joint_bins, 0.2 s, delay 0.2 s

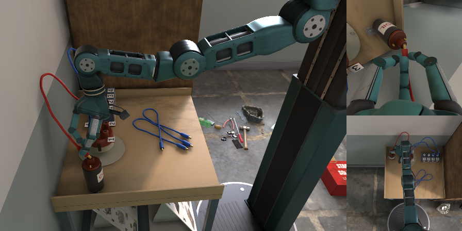R joints 5 66 35 6 -104 -50, 717 38 145, 39 55 -74, 57 48 66, 12, tips 0 -12 154, 16 9 155, 12 -7 130. Torso joints 675. Base. Camera 659 632 705, -26 -74 -62, -96 29 5

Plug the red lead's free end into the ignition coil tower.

128 128 128 128 128 128 0 128 133 125 126 127 127 128 128 128 128 128 128 128
